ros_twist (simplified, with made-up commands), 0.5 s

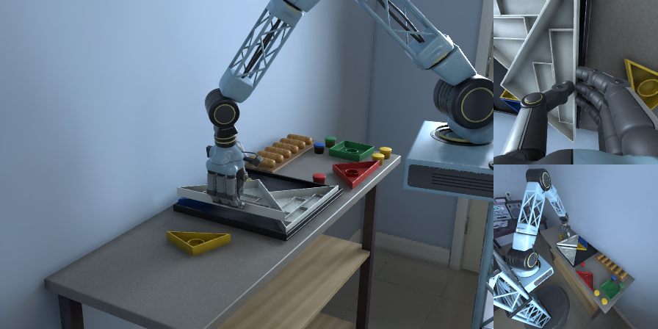R 630 219 86, -3 -19 -98, 18 97 -19, 0, tips 0 -13 175, 30 8 177, 0 9 178, -30 10 177. Camera -6 1749 805, 34 -87 -35, -93 -36 0

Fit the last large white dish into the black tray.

twist: {linear: {x: 0.000, y: 0.001, z: -0.064}, angular: {x: -0.02, y: -0.02, z: -0.02}}
gripper: {position: 0.000}
thumb: {thumb_x: 0.000, thumb_y: 0.000, thumb_z: 0.000}
index: {index_x: 0.000, index_y: 0.000, index_z: 0.000}
middle: {middle_x: 0.000, middle_y: -0.003, middle_z: -0.002}
ring: {ring_x: 0.000, ring_y: 0.000, ring_z: 0.000}
